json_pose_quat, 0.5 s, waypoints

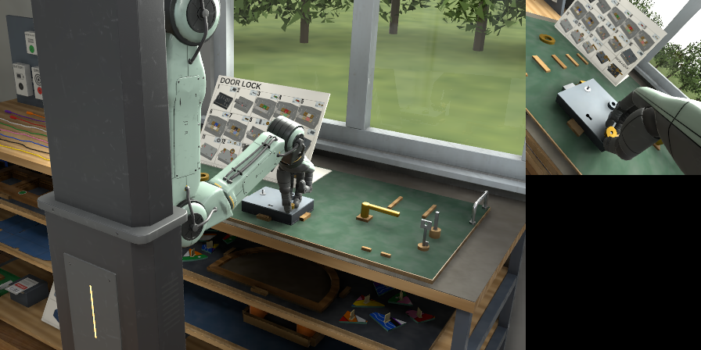R 488 -4 65, 0 1 -100, 97 23 0, 15, tips 19 37 149, 31 73 150, 8 71 149, -13 48 76. Base. Camera -800 -758 735, 78 51 -37, 55 -83 1
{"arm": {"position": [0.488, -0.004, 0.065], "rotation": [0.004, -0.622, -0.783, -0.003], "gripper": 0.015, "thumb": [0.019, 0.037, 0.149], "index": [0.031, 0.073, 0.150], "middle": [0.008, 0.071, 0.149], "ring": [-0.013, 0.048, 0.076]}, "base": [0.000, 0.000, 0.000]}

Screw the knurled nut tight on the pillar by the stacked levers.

{"arm": {"position": [0.489, -0.004, 0.066], "rotation": [-0.001, -0.824, -0.567, -0.004], "gripper": 0.001, "thumb": [0.021, 0.054, 0.144], "index": [0.030, 0.065, 0.148], "middle": [0.007, 0.064, 0.146], "ring": [-0.013, 0.050, 0.071]}}
